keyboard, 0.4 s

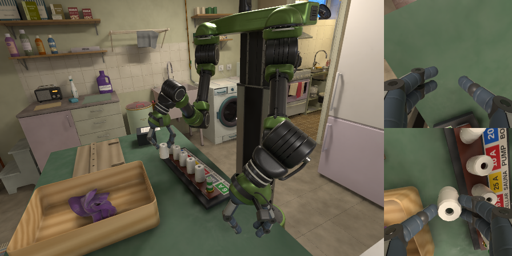R -152 378 757, -1 100 0, 94 1 33, 29, tips 0 -23 145, 12 23 146, -12 24 147. L 106 416 356, 0 100 0, -100 0 2, 30, tips 0 24 145, 12 -23 147, -12 -23 147. Base. Camera 529, -3 38 93, 100 7 0

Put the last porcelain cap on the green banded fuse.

R> d70 r9 s64 q5 x14
